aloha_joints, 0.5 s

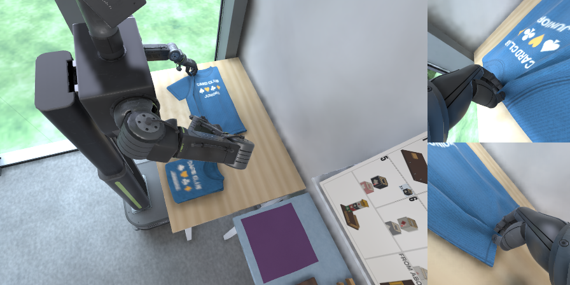R joints 63 13 -128 100 10 -70 119, 372 1 812, 0 0 -100, 99 14 0, 2, tips 14 35 102, 18 49 104, 3 51 104, -11 49 102, -23 51 92. L joints -22 35 10 95 39 -40 -3, 378 427 812, 0 0 -100, -100 -6 0, 2, tips 14 -36 101, 17 -49 104, 3 -51 104, -11 -50 102, -23 -51 92. Torso joints 856. Base. Camera 110 -511 1803, 22 42 -88, 94 -32 9
[-0.385, 0.614, 0.166, 1.654, 0.674, -0.704, -0.048, 0.02, 0.014, -0.036, 0.101, 0.017, -0.049, 0.104, 0.003, -0.051, 0.104, -0.011, -0.050, 0.102, -0.023, -0.051, 0.092, 1.097, 0.226, -2.230, 1.748, 0.181, -1.227, 2.070, 0.03, 0.014, 0.035, 0.102, 0.018, 0.049, 0.104, 0.003, 0.051, 0.104, -0.011, 0.049, 0.102, -0.023, 0.051, 0.092, 0.856, 0.000, 0.000, 0.000]

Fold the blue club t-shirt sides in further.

[-0.372, 0.615, 0.160, 1.644, 0.674, -0.707, -0.049, 0.00, 0.016, -0.056, 0.091, 0.017, -0.036, 0.099, 0.004, -0.042, 0.102, -0.011, -0.047, 0.102, -0.023, -0.047, 0.092, 1.098, 0.227, -2.228, 1.739, 0.185, -1.217, 2.066, 0.00, 0.017, 0.057, 0.091, 0.017, 0.034, 0.099, 0.004, 0.042, 0.102, -0.011, 0.045, 0.102, -0.023, 0.048, 0.092, 0.856, 0.000, 0.000, 0.001]
